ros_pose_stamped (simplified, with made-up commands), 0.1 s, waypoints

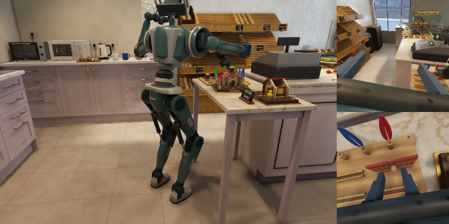R 526 -162 954, 47 -35 -81, -59 -81 0, 34. L 363 352 1353, 91 -39 -12, -41 -88 -24, 110. Base. Camera -1009 -1085 1226, 64 69 -34, 73 -68 -1
right_pose: {position: {x: 0.5259, y: -0.1621, z: 0.9539}, orientation: {x: 0.904, y: -0.296, z: 0.293, w: 0.097}}
right_gripper: {position: 0.0337}
left_pose: {position: {x: 0.3630, y: 0.3519, z: 1.3532}, orientation: {x: 0.709, y: -0.238, z: 0.661, w: 0.052}}
left_gripper: {position: 0.1100}
base: {forward: 0.0000, left: 0.0000, turn_left: 0.000}

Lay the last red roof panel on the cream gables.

right_pose: {position: {x: 0.5330, y: -0.1669, z: 0.9237}, orientation: {x: 0.906, y: -0.291, z: 0.293, w: 0.095}}
base: {forward: 0.0001, left: -0.0003, turn_left: -0.001}
